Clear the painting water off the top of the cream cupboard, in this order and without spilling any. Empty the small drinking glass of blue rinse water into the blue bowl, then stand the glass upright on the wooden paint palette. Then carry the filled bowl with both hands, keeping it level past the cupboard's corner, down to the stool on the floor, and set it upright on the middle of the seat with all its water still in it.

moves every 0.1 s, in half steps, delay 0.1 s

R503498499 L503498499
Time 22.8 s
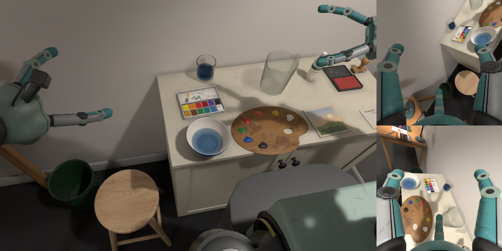C556 R587596378413540529535510593142t500418647i571541647m429541647e687619340 L446588325526554580592511463142t500582647i571459647m429459647e430601224

Lt500502499i502499499m498499499
Lt500510495i509495495m491495495
Lt500519488i517490489m483490489
Lt500522484i521488485m479488485
L501496496t500518485i516491486m484491486
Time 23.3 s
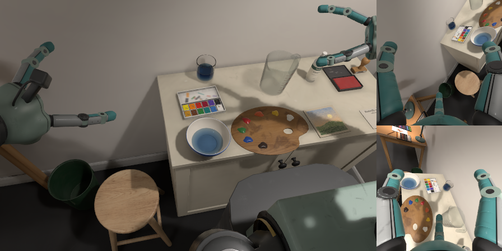C556 R587596378413540529535510593142t500418647i571541647m429541647e687619340 L446588325526554580592511463142t500600635i587450637m413450637e430601224

hold
Lt500503497
hold
Rt500501500i499500500m501500500
R496500505t500509500i492496500m508496500
R490502518501500498500t500512500i490494500m510494500
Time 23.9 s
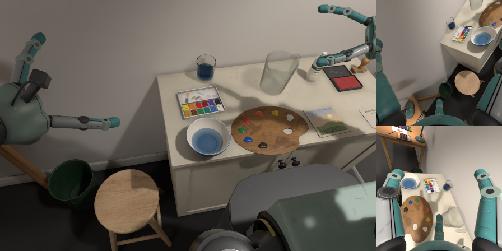C556 R587596378413540529535510593142t500419647i570540647m430540647e686619340 L446588325526554580592511463142t500609627i593447631m407447631e430601224

R477510541504500495500t500511500i491494500m509494500
R463516564505500489500t500507499i492495499m508495499
R448526586507500485500t500506500i497498500m503498500
R437534602507500483500t500502500i501500500m499500500
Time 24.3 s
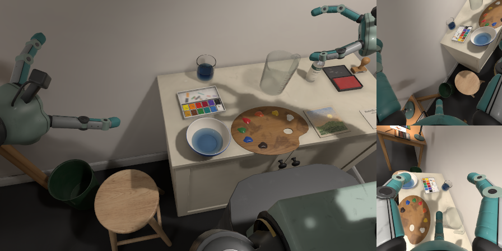C556 R583598385414542529535507593117t500433647i557533647m443533647e680619346 L446588325526554580592511463142t500609627i593447631m407447631e430601224

R429540608508500482500t500502501i490494501m510494501
R426546611508500480500t500499500i498499500m502499500
R424550608509500478500t500504500i493497500m507497500
R423556604511500478500t500501499i503502499m497502499
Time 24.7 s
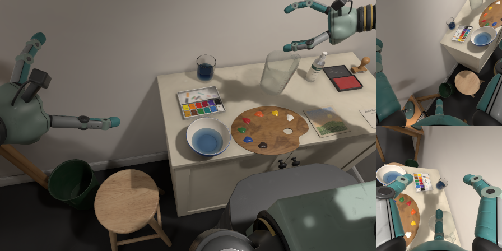C556 R572605402419550530535500594109t500435647i553530647m447530647e667616356 L446588325526554580592511463142t500609627i593447631m407447631e431601224

R423562599511500478500
R422570595512500476500
R422576589512500476500
R420582582512500474500e389502532
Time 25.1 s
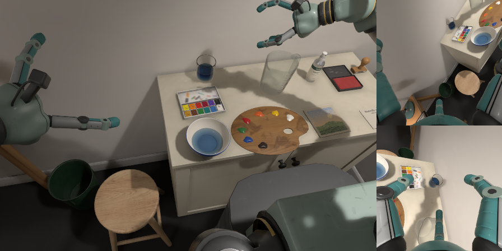C556 R559616419425558532533491594111t500436646i555532647m445532647e651614363 L446588325526554580592511463142t500609627i593447631m407447631e431601223

R418590573512500474500
R418598562513500473500
R419604552513500473500
R422610541513500473500
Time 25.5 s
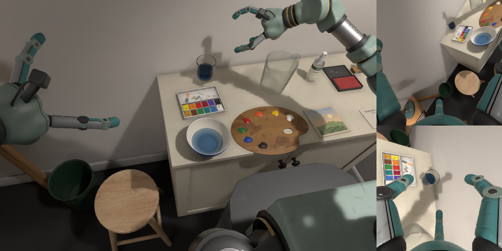C556 R546631431434566536531480593112t500436646i555532647m445532647e634615366 L446588325526554580592511463142t500609627i593447631m407447631e431601223

R426610527512500474500
R434608515512500476500
R446592506508500480500
R460572500507500485500
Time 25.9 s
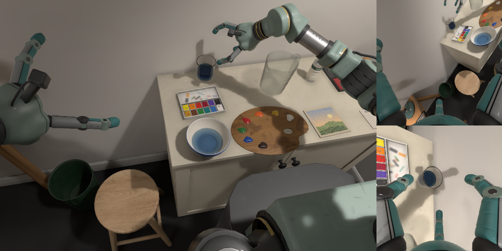C556 R534649436443572540527471592112t500436646i555532647m445532647e619619367 L446588325526554580592511463142t500609627i593447631m407447631e431601223

R476544497505500491500
hold
hold
R501500498
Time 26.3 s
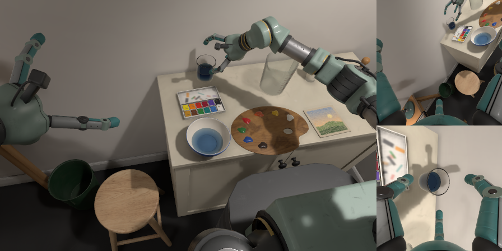C556 R530656436447574541525467591112t500436646i555532647m445532647e615620366 L446588325526554580592511463142t500609627i593447631m407447631e431601223

hold
hold
R503498497 L503500499
R503508497e492516498 L503508499e499512504
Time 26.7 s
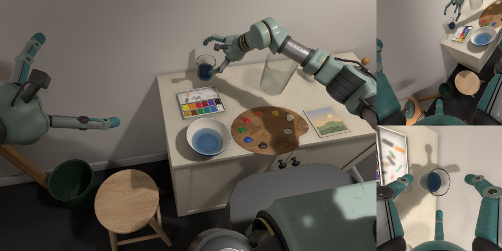C556 R530657436447574541525467591112t500436646i555532647m445532647e615620366 L446588325526554580592511463142t500609627i593447631m407447631e431601223

R503524497e492532498 L503526499e499526502
R503544497e490550499 L503544499e500540500
R503556499e492556500 L503556499e501552498
R503556499e494556500 L503554499e499556502
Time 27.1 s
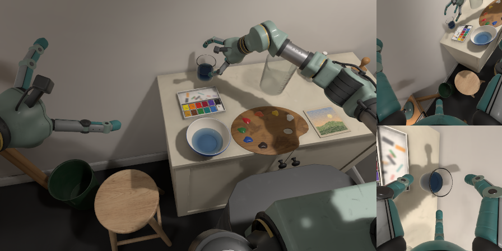C556 R530662436447574541525467591112t500436646i555532647m445532647e615627366 L446593325526554580592511463142t500609627i593447631m407447631e431606223

R503544499e494550500 L505544497e497554510
R503526499e496534501 L505526497e496538511
Re494520500
hold
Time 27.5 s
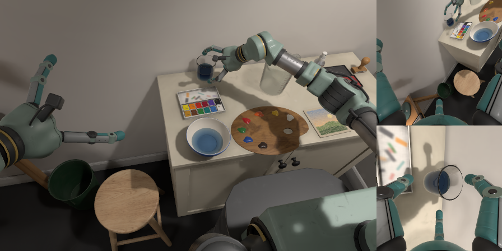C556 R530669436447574541525467591112t500436646i555532647m445532647e615633366 L446600325526554580592511463142t500609627i593447631m407447631e431613224

hold
hold
hold
hold
R494498506
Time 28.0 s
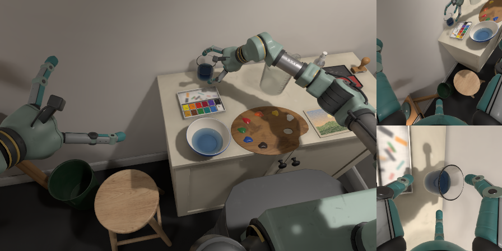C556 R530669436447574541525467591112t500436646i555532647m445532647e615634366 L446600325526554580592511463142t500609627i593447631m407447631e431613224

R483500514500498500500
R466506527500496500500
R458518535500494500500
R461530532500494500500
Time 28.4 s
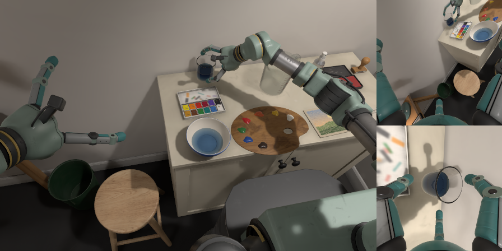C556 R527670439447574540523467591112t500436646i555532647m445532647e606632365 L446600325526554580592511463142t500609627i593447631m407447631e431613223

R469536524
R483538514502496501500
R492534506
R498524499
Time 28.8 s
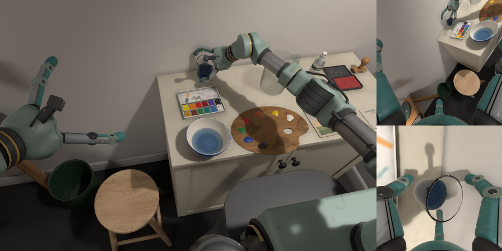C556 R521676443446574539521467592112t500436646i555532647m445532647e594630362 L446601325526554580592511463142t500609627i593447631m407447631e431613224

L503496499
hold
Rt500506500i496498500m504498500
Rt500514500i489494500m511494500
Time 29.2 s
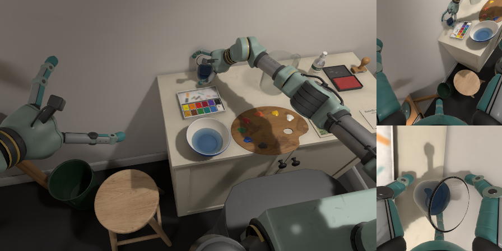C556 R521678444445574539520467592111t500436646i555532647m445532647e592630361 L446600325526554580592511463142t500609627i593447631m407447631e430613224

hold
Ri489494500m511494500
Ri490494500m510494500
Rt500503500i498499500m510494500
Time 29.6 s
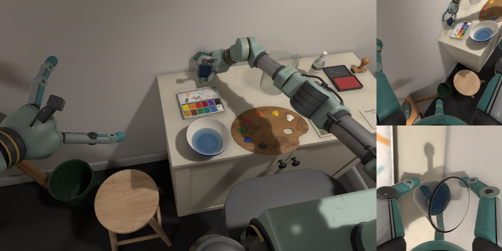C556 R521678444445574539520467592083t500450646i543525647m458525647e592630361 L446600325526554580592511463142t500609627i593447631m407447631e430613224

Rt500505500i502501500m499500500
Rt500512500
R504496495500500500500t500502500i493497499m505497499
Rt500506499i484491498m516491498
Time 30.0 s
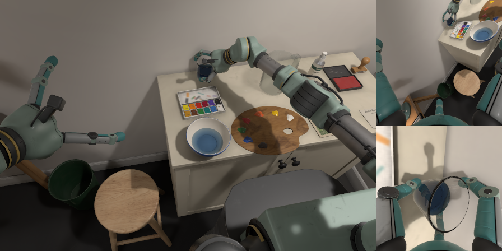C556 R521678444445574539520467592082t500454647i545526647m457526647e592630361 L446600325526554580592511463142t500609627i593447631m407447631e430613224

Rt500510498i478487496m523486495
Rt500513498i480490497m523487495
Ri483493498
Rt500514498i484494498
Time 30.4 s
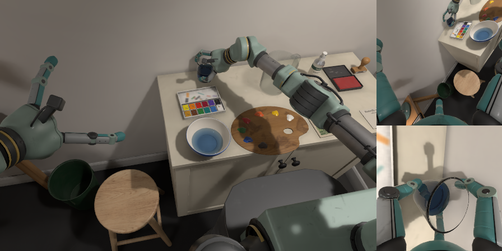C556 R521678444446575539520467592076t500453647i539521645m459524647e591630361 L446600325526554580592511463142t500609627i593447631m407447631e430613224

hold
Rm521487495
hold
hold
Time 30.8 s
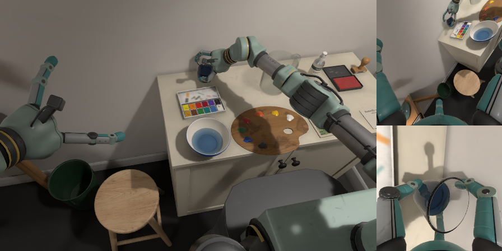C556 R521678444446575539520467592076t500454647i539522646m459524647e591630361 L446600325526554580592511463142t500609627i593447631m407447631e430613224

R504484495
R504466495
R504440495
R503416497t500514497i485495498
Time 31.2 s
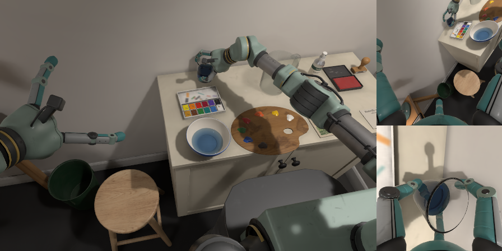C556 R521677444446575538520467592076t500453647i537521646m458523647e593629362 L446601325526554580592511463142t500609627i593447631m407447631e430613224

R504414495
R504428495
R504454493
hold
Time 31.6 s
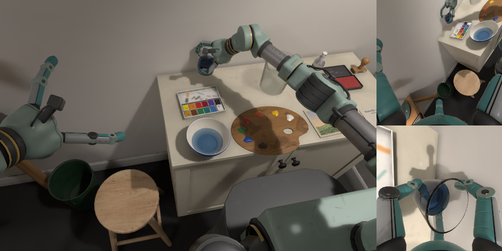C556 R521665444446574539520467592076t500453646i537522646m458523647e595624363 L446600325526554580592511463142t500609627i593447631m407447631e431613223

hold
hold
Ri487493498m522489495
hold
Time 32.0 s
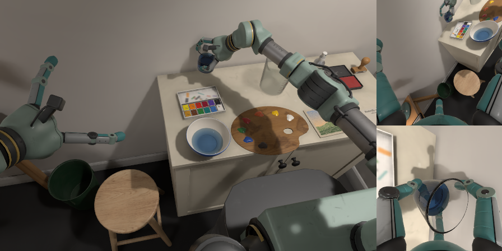C556 R521664444446574539520467592076t500453646i537522646m458523647e595623364 L446601325526554580592511463142t500609627i593447631m407447631e431613224

hold
R508492482500494500500
R511490464498490499500
R516488434496480501500
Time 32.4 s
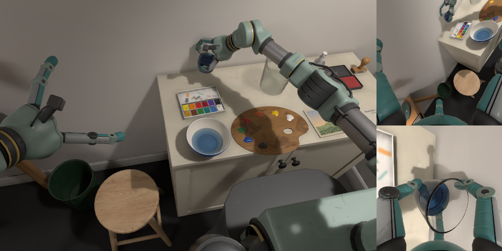C556 R521663443445574538519467592076t500453646i537522646m458523647e598624364 L446601325526554580592511463142t500609627i593447631m407447631e431613224

R523486407494472500500t499514497m523488494
R526484382494464500500e597534511
R529480367492460500500
R530480356489458501500
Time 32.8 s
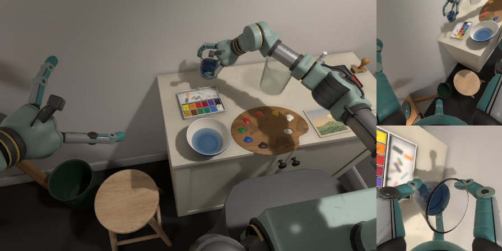C556 R524662428440575528505469595076t500453646i537522646m458523647e614629367 L446600325526554580592511463142t500609627i593447631m407447631e431613223

R531480355487456500500t499514498i488494499
R531482353486454498500
R531482355487454496500
R530480356487456496500
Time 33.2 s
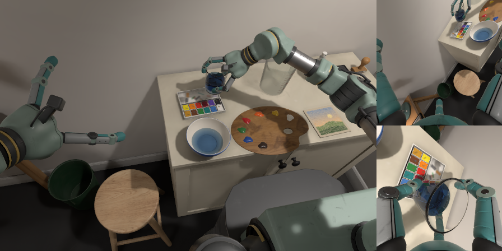C556 R528659405436577509483475595076t500453646i538522646m458523647e627631366 L446600325526554580592511463142t500609627i593447631m407447631e431613223

R530480356485456495500e537502497
R530480356483456493500e526500498
R530480356482456492500
R528480356482456490500
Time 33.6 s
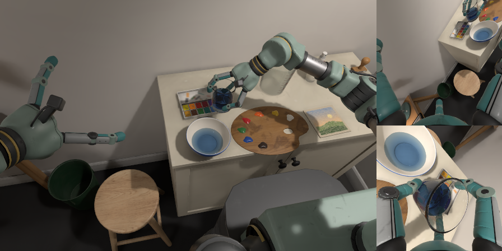C556 R532657382439578488460483590076t500453646i538522646m458523647e632631366 L446601325526554580592511463142t500609627i593447631m407447631e431613223

R528478356481456488500
R526478357479458485500
R522478362476460482500
R516476375474464477500
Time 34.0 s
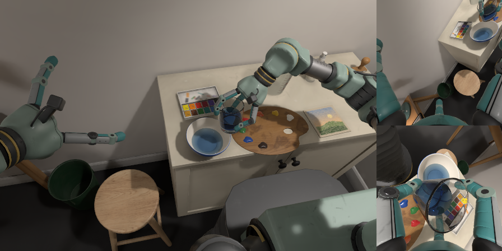C556 R537655359450580467440495580076t500453646i538522646m458523647e632629366 L446600325526554580592511463142t500609627i593447631m407447631e431613224

R510476394471470472500
R500474427468482467500
R488478457467494465500e425478504
R480482483467506465500
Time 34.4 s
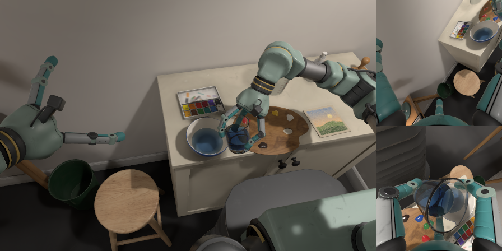C556 R538652343468579448429517569076t500453646i538522646m458523647e623625368 L446600325526554580592511463142t500609627i593447631m407447631e430613224

R478490497466514466500
R478494504468518469500t499513498m522488495
R480496504471520472500
R484496503472520475500
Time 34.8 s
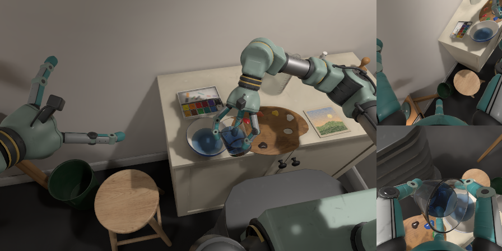C556 R535650342478573436439542568076t500454646i538522646m458523647e614624367 L446601325526554580592511463142t500609627i593447631m407447631e430613224

R485498502474518477500
R487498500476516478500
R487500500475514480500
R489500501475514480500
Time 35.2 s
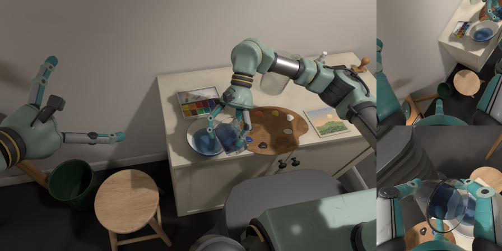C556 R532650342481566427453559566076t500454646i538522646m458524647e610625367 L446600325526554580592511463142t500609627i593447631m407447631e430613224

R491502501474514481500
R491502501472514481500
R491502501472514481500
R491502501472514481500
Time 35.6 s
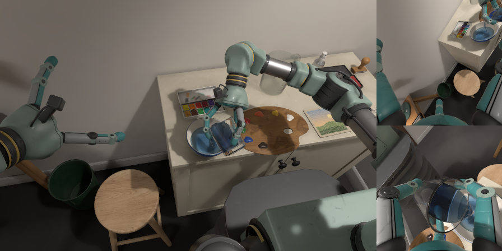C556 R530651342481555419466574558076t500454646i538522646m458524647e606628366 L446600325526554580592511463142t500609627i593447631m407447631e430613224

R491502501472514483500
R491502503472514483500t499513498i487495499m521487495
R490500505471514485500
R490498505471514485500
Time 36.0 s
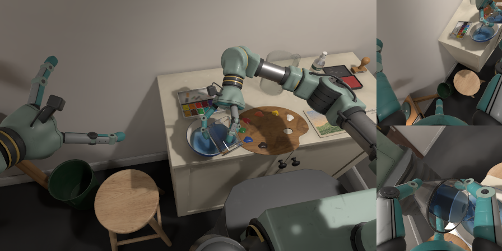C556 R528652343480545413477584549076t500454646i538523646m458524647e604631365 L446601325526554580592511463142t500609627i593447631m407447631e430613224

R490498505471514485500
R491498508471514485500
R491498510471514487500
R491498510469514486500
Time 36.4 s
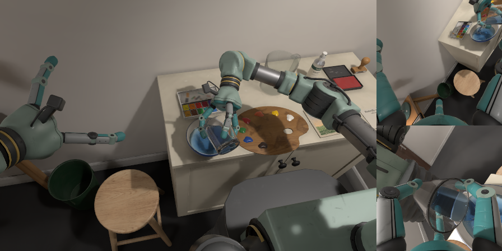C556 R526651344476531408489593535076t500454646i538523646m458524647e601635363 L446600325526554580592511463142t500609627i593447631m407447631e430613224

R490498512467514485500
R489496513466516487500
R491498514466516487500
R495496511471514491500
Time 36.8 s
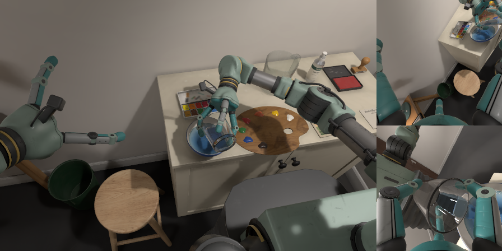C556 R524651347471518406497598520076t500454646i538523646m458524647e599639361 L446601325526554580592511463142t500609627i593447631m407447631e430613224

R496496507477510493500
R499496504
hold
hold
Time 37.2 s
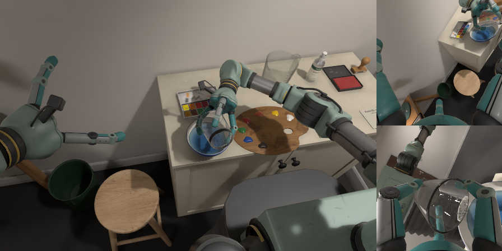C556 R522651348466508406502600508076t500454646i538523646m458524647e598642360 L446600325526554580592511463142t500609627i593447631m407447631e430613224

hold
hold
hold
R504496495
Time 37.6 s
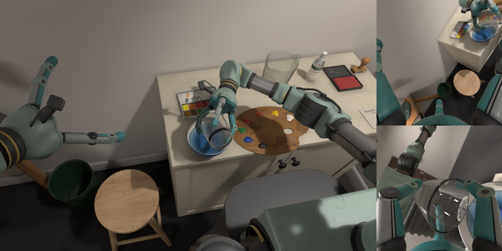C556 R522651348466508406502600507076t500454646i538523646m458524647e598642360 L446600325526554580592511463142t500609627i593447631m407447631e430613224

R506494494
hold
hold
hold
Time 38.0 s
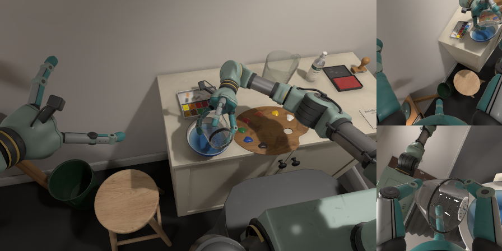C556 R523651348466508406502600508076t500454646i538523646m458524647e599642361 L446600325526554580592511463142t500609627i593447631m407447631e430613224

hold
R504494493504498501500
R505492489510496503500
R509488484519490506500
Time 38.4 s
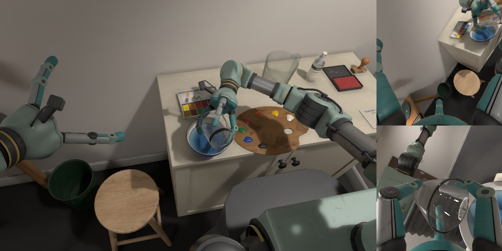C556 R523651348467508406502600508076t500454646i538523646m458524647e599642361 L446601325526554580592511463142t500609627i593447631m407447631e430613224

R513486479529488509500
R516484476536484513500
R518486476541484515500
R518486476543484518500
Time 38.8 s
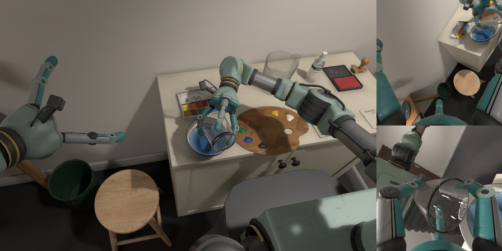C556 R525649345472521406495597523076t500454646i538523646m458524647e601637363 L446601325526554580592511463142t500609627i593447631m407447631e430613224

R519488479544484520500
R518492483543486522500
R519494485545488523500
R519500487545492523500
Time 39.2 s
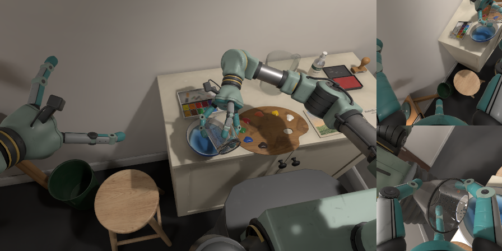C556 R527649342476541412482587545076t500454646i538523646m458524647e606632365 L446600325526554580592511463142t500609627i593447631m407447631e430613224

R520502490545496523500
R523508495545500523500
R529512501545504523500e561508505
R539514510545506523500
